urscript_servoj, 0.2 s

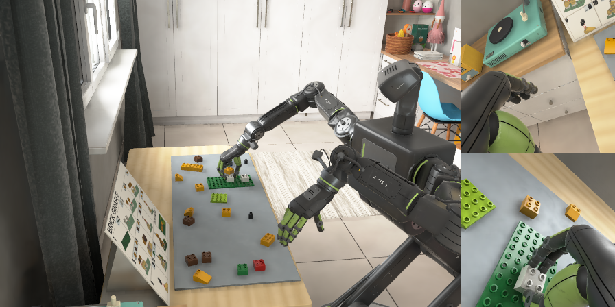R joints 44 105 -72 102 79 -26 25, 365 -574 42, 0 1 -100, 97 -26 0, 26, tips 14 25 124, 24 66 125, 6 66 125, -10 43 56, -22 42 51. L joints 102 51 -80 118 72 -89 66, 470 178 250, -1 1 -100, -100 0 1, 96, tips 15 12 123, 21 -106 124, 4 -106 125, -13 -107 122, -28 -104 102. Torso joints 304. Base. Camera 1022 1036 911, -35 -85 -40, -93 37 1
servoj([0.7663, 1.8255, -1.2570, 1.7745, 1.3828, -0.4529, 0.4343]) # right
rq_move(187) # right
set_thumb([0.014, 0.025, 0.124]) # right
set_index([0.024, 0.066, 0.125]) # right
set_middle([0.006, 0.066, 0.125]) # right
set_ring([-0.010, 0.043, 0.056]) # right
set_little([-0.022, 0.042, 0.051]) # right
servoj([1.7761, 0.8868, -1.3991, 2.0609, 1.2520, -1.5553, 1.1509]) # left
rq_move(0) # left
set_thumb([0.015, 0.012, 0.123]) # left
set_index([0.021, -0.106, 0.124]) # left
set_middle([0.004, -0.106, 0.125]) # left
set_ring([-0.013, -0.107, 0.122]) # left
set_little([-0.028, -0.104, 0.102]) # left
set_torso([0.304])
set_base([0.000, 0.000, 0.0000])

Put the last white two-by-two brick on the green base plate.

servoj([0.7643, 1.8287, -1.2616, 1.7804, 1.3780, -0.4479, 0.4408]) # right
rq_move(226) # right
set_thumb([0.017, 0.052, 0.115]) # right
set_index([0.022, 0.052, 0.121]) # right
set_middle([0.006, 0.053, 0.120]) # right
set_ring([-0.011, 0.043, 0.056]) # right
set_base([0.000, 0.000, 0.0001])
